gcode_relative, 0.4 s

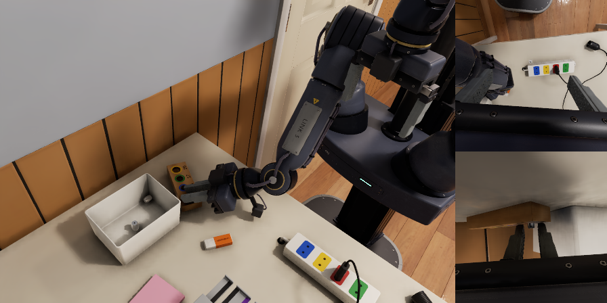R 609 -142 857, 61 -64 -47, 72 69 0, 19. L 367 86 1150, 0 0 -100, 0 100 0, 110. Camera 874 304 1486, -47 -56 -69, -80 59 7

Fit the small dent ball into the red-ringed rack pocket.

T1 G91 G1 X-1.8 Y0.5 Z19.3 A2.5 B2.6 C0.0 S59.0
